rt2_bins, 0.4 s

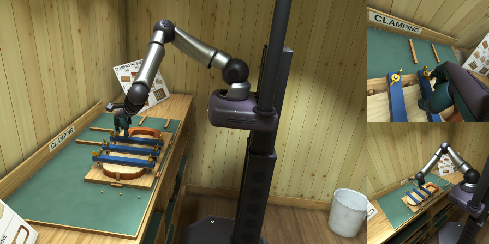R 505 168 105, 0 -1 -100, 75 -66 0, 33, tips 15 16 124, 12 85 125, 7 43 74, -10 41 66, -21 40 59. Base. Camera 116 1186 647, 12 -91 -41, -99 -15 5

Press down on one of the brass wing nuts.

0 131 127 127 127 128 126 206 128 128 128 129 123 127 128 128 128 128 128 128 128 128 128 128 128 128
